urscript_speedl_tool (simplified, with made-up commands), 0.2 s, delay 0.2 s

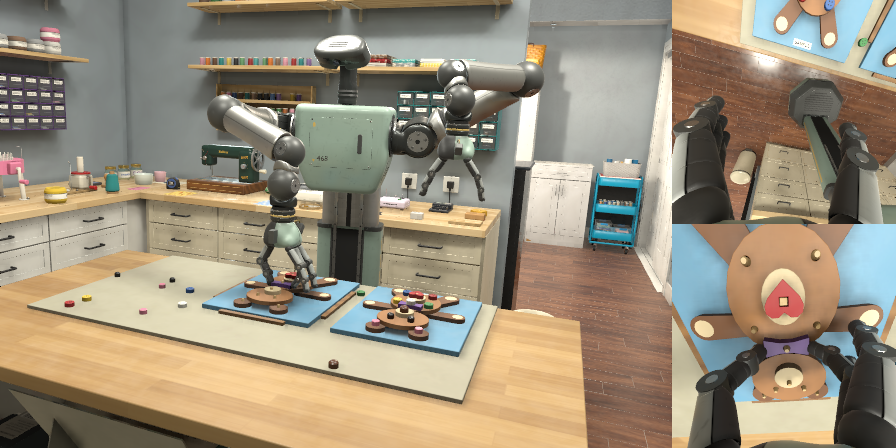R -117 405 1323, 0 100 -2, 93 -1 -37, 46, tips 0 -29 145, 23 78 145, 0 34 146, -23 78 145. L 311 191 1459, 0 100 0, -98 0 21, 126, tips 0 76 145, 23 -74 147, 0 -74 147, -23 -74 147. Base. Camera 1324, 1 19 98, 100 -4 0

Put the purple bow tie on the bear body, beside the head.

right: speedl(in_tool([-0.001, 0.000, -0.002, 0.00, 0.00, 0.00]), a=5)
right: rq_move(157)
right: set_thumb([0.000, -0.005, 0.000])
right: set_index([0.000, 0.000, 0.000])
right: set_middle([0.000, 0.006, 0.000])
right: set_ring([0.000, 0.000, 0.000])
left: speedl(in_tool([0.000, 0.000, 0.000, 0.00, 0.00, 0.00]), a=5)
left: rq_move(0)
left: set_thumb([0.000, 0.000, 0.000])
left: set_index([0.000, 0.000, 0.000])
left: set_middle([0.000, 0.000, 0.000])
left: set_ring([0.000, 0.000, 0.000])
set_base([0.000, 0.000, 0.00])
